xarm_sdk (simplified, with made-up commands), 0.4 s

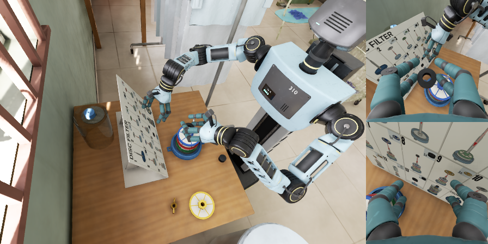R 573 -239 151, 42 12 -90, 26 -97 0, 89, tips 19 -53 131, 19 52 131, -19 53 131, -19 -52 131. L 518 -52 277, 29 -82 -50, -94 -33 0, 27, tips 19 22 131, 19 -22 131, -19 -26 132, -19 26 132. Base. Camera 795 243 848, -37 -45 -81, -87 48 13
right.set_servo_cartesian([572.5, -238.9, 151.1, -179.8, -25.9, 15.0])
right.set_gripper_position(679)
right.move_thumb(18.6, -52.9, 131.0)
right.move_index(18.6, 52.5, 130.9)
right.move_middle(-18.6, 53.1, 130.7)
right.move_ring(-18.6, -52.4, 131.2)
left.set_servo_cartesian([517.7, -52.2, 276.8, -179.6, -59.9, -71.2])
left.set_gripper_position(207)
left.move_thumb(18.6, 21.9, 131.4)
left.move_index(18.6, -21.6, 131.4)
left.move_middle(-18.6, -25.8, 132.0)
left.move_ring(-18.6, 25.8, 131.8)
base.move(0.0, 0.0, 0.0)

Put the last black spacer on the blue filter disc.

right.set_servo_cartesian([572.4, -238.9, 151.0, -179.8, -25.9, 15.0])
right.set_gripper_position(682)
right.move_thumb(18.6, -52.6, 130.8)
right.move_index(18.6, 52.8, 130.8)
right.move_middle(-18.6, 53.2, 130.6)
right.move_ring(-18.6, -52.8, 131.2)
left.set_servo_cartesian([464.2, -92.1, 272.6, -179.7, -59.9, -77.8])
left.set_gripper_position(209)
left.move_thumb(18.6, 22.0, 131.4)
left.move_index(18.6, -21.9, 131.5)
left.move_middle(-18.6, -5.3, 124.8)
left.move_ring(-18.6, 5.2, 124.8)
